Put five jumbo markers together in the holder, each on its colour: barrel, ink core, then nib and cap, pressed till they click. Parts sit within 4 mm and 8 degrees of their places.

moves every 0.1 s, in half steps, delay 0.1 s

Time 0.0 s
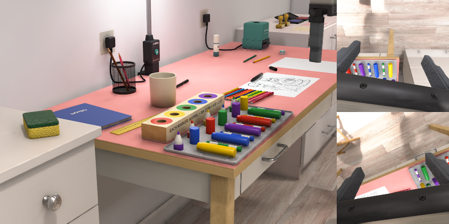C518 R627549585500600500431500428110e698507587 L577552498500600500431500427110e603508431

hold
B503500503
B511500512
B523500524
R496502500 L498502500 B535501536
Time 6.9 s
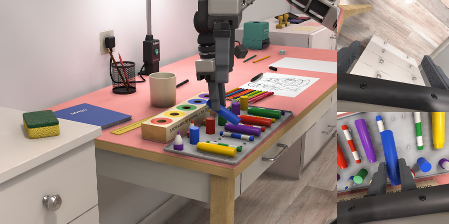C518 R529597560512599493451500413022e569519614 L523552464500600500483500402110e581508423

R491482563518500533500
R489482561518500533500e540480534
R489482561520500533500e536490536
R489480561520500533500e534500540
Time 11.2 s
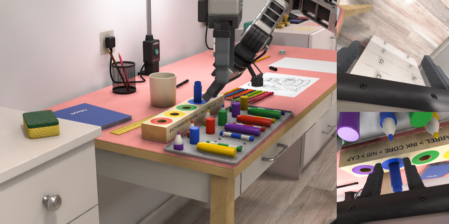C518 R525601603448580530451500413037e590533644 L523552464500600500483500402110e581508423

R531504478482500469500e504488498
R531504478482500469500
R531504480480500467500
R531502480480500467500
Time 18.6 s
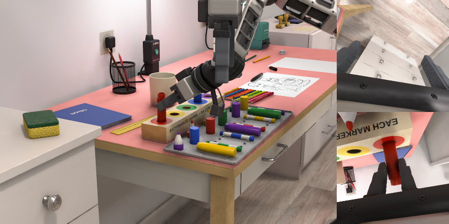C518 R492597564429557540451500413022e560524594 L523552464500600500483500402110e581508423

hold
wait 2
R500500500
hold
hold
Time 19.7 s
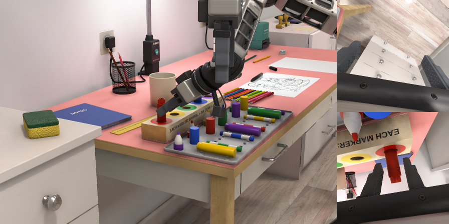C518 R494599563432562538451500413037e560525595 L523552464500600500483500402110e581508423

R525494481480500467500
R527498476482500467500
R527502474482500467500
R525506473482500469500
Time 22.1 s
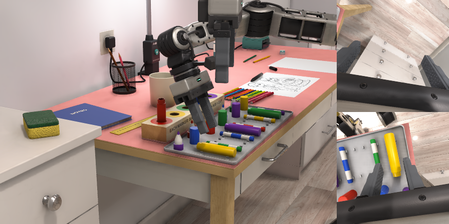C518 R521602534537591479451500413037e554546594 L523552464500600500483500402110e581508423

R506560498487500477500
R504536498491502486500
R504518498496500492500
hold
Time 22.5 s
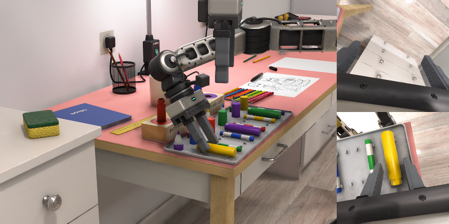C518 R522612533549582472450500413037e553556591 L523552464500600500483500402110e581508423

R500500500500500500500
R500498502500500502480
R498500502
R498502500
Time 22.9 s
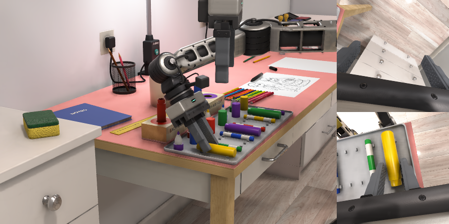C518 R522613533550582472451500413022e553557591 L523552464500600500483500402110e581508423

hold
hold
R500502500500502500493
R500502500500502500504
R500502500500500500500
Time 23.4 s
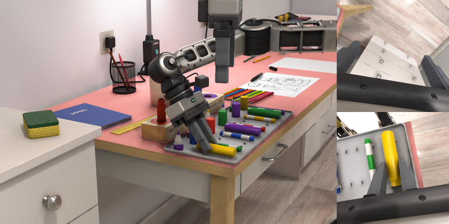C518 R522613533550582471450500413022e553557591 L523552464500600500483500402110e581508423

hold
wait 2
R498486500504500508500
R496470502511500517500
R494454506515500525500
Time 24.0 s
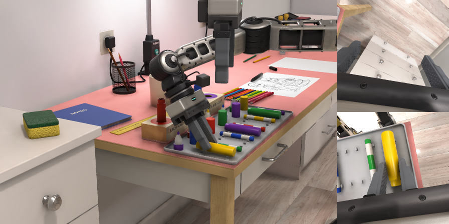C518 R522612533548583473451500413022e553556591 L523552464500600500483500402110e581508423

R493450510518500529500
R489452517518500533500
R487460525518500533500
R486468533518500531500
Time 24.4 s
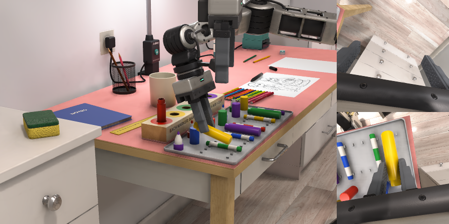C518 R520602535529594484451500413022e554544596 L523552464500600500483500402110e581508423

R484472537518500531500e519444523
R484478541520500533500
R483480547520500533500
R483482547520500533500
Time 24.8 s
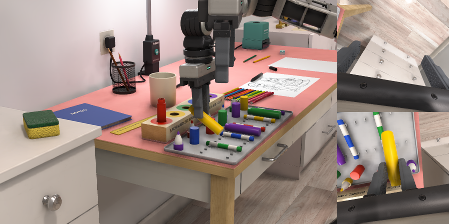C518 R517596544502600499451500413022e558532601 L523552464500600500483500402110e581508423

R483482549520500533500
R483482547518500533500
R483480547518500531500
R483480547520500531500
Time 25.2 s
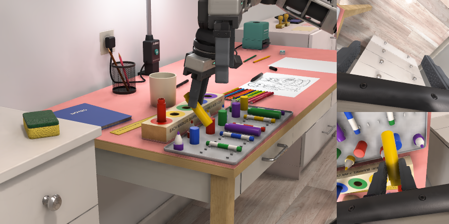C518 R513592555478597512451500413022e563525607 L523552464500600500483500402110e581508423

R483478547520500533500
R483478547520500533500
R485478547520500533500
R485480547518500533500
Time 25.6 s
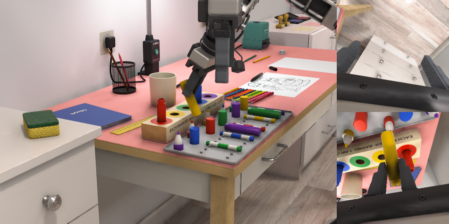C518 R510588563458588524451500413022e568518610 L523552464500600500483500402110e581508423

R483482547518500533500
R478490543520500533500
R474500539520500531500
R474516531516500527500
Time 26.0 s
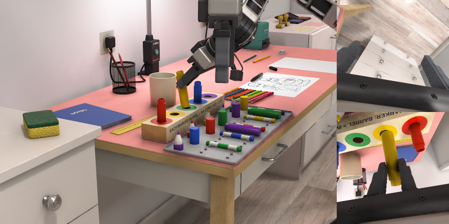C518 R505584574437569536451500413022e571515612 L523552464500600500483500402110e581508423

R475526523511500521500e485512485
R485518511507500512500
R494506502
hold
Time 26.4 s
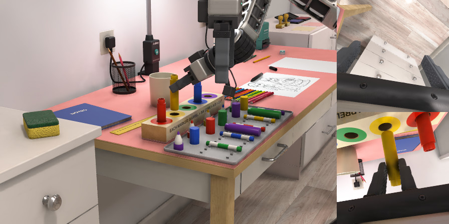C518 R501588578429557540451500413022e569517609 L523552464500600500483500402110e581508423

hold
R500518500
R500538502
R500554502e476546505
R500556500e474554509
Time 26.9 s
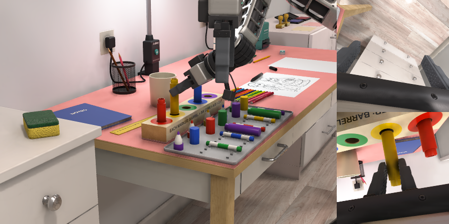C518 R501592578429557540451500413022e567519609 L523552464500600500483500402110e581508423

R500540502e484536505
R500516500500500500515e494514500
hold
hold
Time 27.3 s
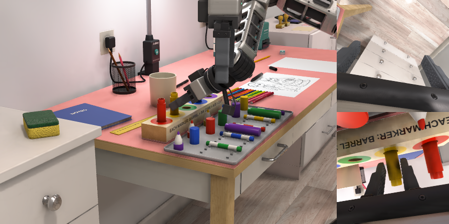C518 R501600579429557540451500413028e564526610 L523552464500600500483500402110e581508423

R500500500
hold
hold
R508496496496500492500
R514492491491500484500
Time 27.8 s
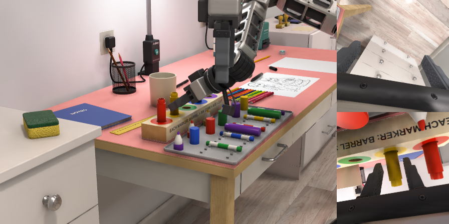C518 R501600579429558540451500413037e564527610 L523552464500600500483500402110e581508423

R520490491487500477500
R525490489484500471500
R529492488482500467500
R531496488482500467500
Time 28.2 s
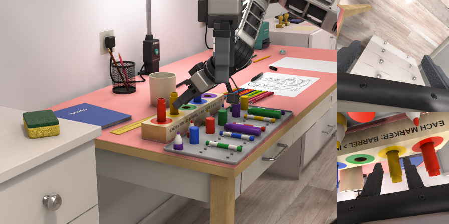C518 R505598577439571535451500413037e567524614 L523552464500600500483500402110e581508423

R534502490480500467500
R538506490480500467500
R538508492482500469500
R538508492482500469500
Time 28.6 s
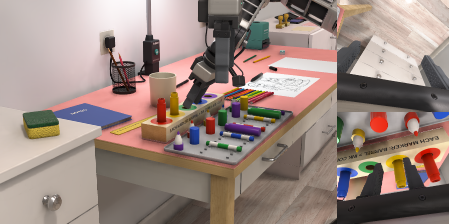C518 R511598575456586525451500413037e570524619 L523552464500600500483500402110e581508423

R540508492482500467500
R540508492482500467500
R540508492480500469500
R540506492480500469500
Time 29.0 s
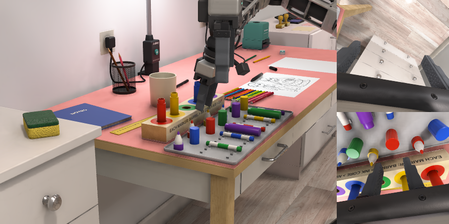C518 R520600572481597511451501413037e571527624 L523552464500600500483500402110e581508423

R540506492482500467500
R540504492482500467500e501516510
R540504492482500467500
R540502492482500469500
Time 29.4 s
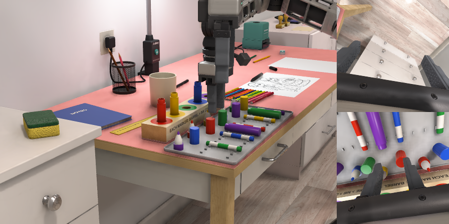C518 R529601571504600498451500413037e571532627 L523552464500600500483500402110e581508423

R540504492482500469500
R538502492482502469500
R534502494484502473500
R526500495489500479500
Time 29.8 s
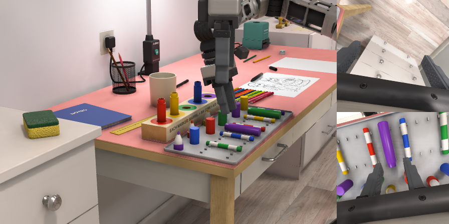C518 R537601569527595485451500413037e571537629 L523552464500600500483500402110e581508423

R514500497
R506502498498500496500
hold
R500500500
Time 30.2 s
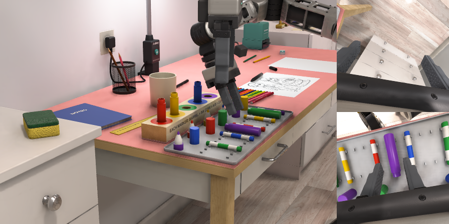C518 R541601568536591480451500413037e571539630 L523552464500600500483500402110e581508423

R500504500500500498500
R502532500493500488500
R506558498487500479500
R506556498487500479500e483544491
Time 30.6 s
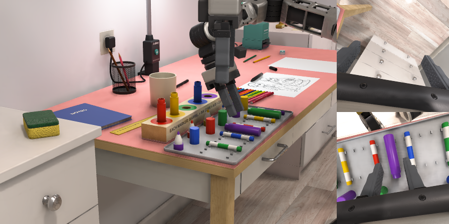C518 R541602568538590479451500413037e570542630 L523552464500600500483500402110e581508423

R504538498491500484500e487524489
R502518498496500492500e496514496
R502506500
hold
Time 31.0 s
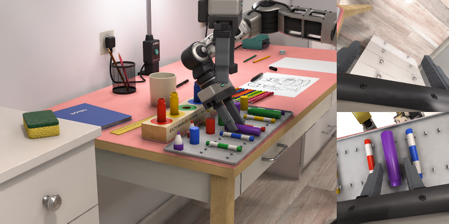C518 R542613568550582472451500413037e568549628 L523552464500600500483500402110e581508423

R500500500500500500480
hold
hold
hold
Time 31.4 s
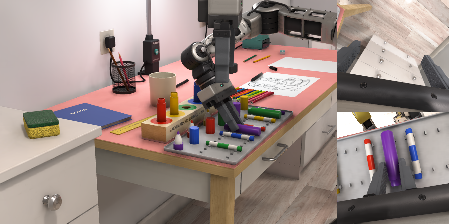C518 R542613568550582471451500413022e568549629 L523552464500600500483500402110e581508423

R500502500500500500493
R500502500500500500504
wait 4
R498486502506502508500
R496470504513504515500
R494454506519504523500
R493448510522504527500
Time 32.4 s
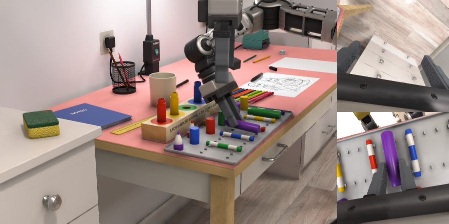C518 R542609568543587476449501414022e569546629 L523552464500600500483500402110e581508423

R491450519524506529500
R492458529524506529500
R490468539524506529500e531452512
R489474547524506529500e533456514
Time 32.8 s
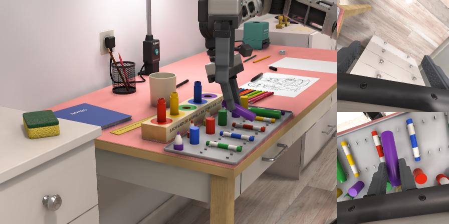C518 R540599573522597491445504417022e574535631 L523552464500600500483500402110e581508423

R489478553524504529500
R489482557524504529500
R487484557524506529500
R487482557524506531500
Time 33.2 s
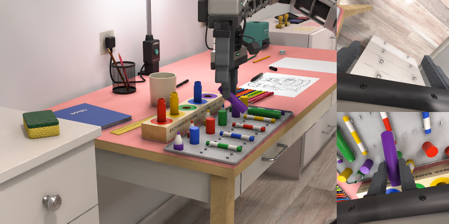C518 R537595584501600507441506420022e581527635 L523552464500600500483500402110e581508423

R487480557524506531500
R489480559524506529500
R489480559524506529500e533484512
R489480557526506529500
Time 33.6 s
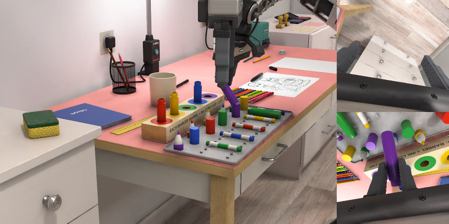C518 R535591597480595524436506424022e588524639 L523552464500600500483500402110e581508423

R489478557526504529500
R489478557524504529500
R489478557524506531500
R489480555524506531500e519514517
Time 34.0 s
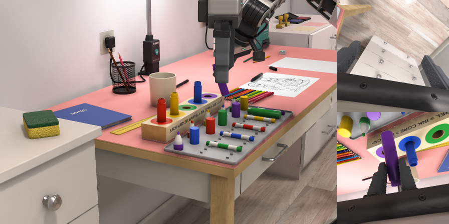C518 R532587607463584539432505426022e594523642 L523552464500600500483500402110e581508423

R485490553524506529500e509528520
R479502549524506529500e499530514
R474516537521504525500e486532509
R475524525515502519500e480534503
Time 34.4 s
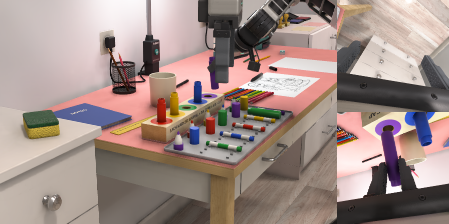C518 R528585620447564556428501430022e597527646 L523552464500600500483500402110e581508423

R485518513509502512500e484524503
R494508504
hold
hold
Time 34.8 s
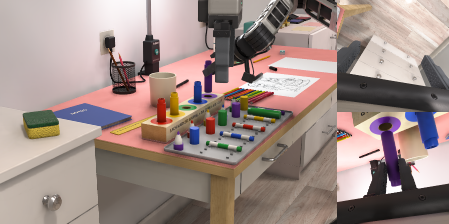C518 R526588622444557560427500431022e594532646 L523552464500600500483500402110e581508423

R500518500
R500538500
R500554500
R500556500
